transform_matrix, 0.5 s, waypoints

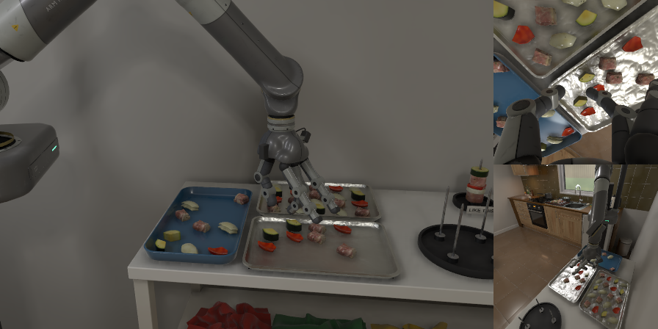R 666 26 72, 2 -2 -100, 58 -82 3, 38, tips 0 -32 176, 30 125 157, 0 29 178, -30 123 159. Base. Camera 455 -828 491, 14 93 -35, 99 -15 -1
matrix: 0.817 0.576 0.022 0.666 0.576 -0.817 -0.024 0.026 0.004 0.032 -0.999 0.072; gripper: 0.038; thumb: 0.000 -0.032 0.176; index: 0.030 0.125 0.157; middle: 0.000 0.029 0.178; ring: -0.030 0.123 0.159
base: 0.000 0.000 0.000

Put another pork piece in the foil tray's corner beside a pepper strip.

matrix: 0.933 0.360 0.005 0.495 0.360 -0.933 -0.017 0.090 -0.001 0.018 -1.000 0.070; gripper: 0.037; ring: -0.030 0.125 0.156
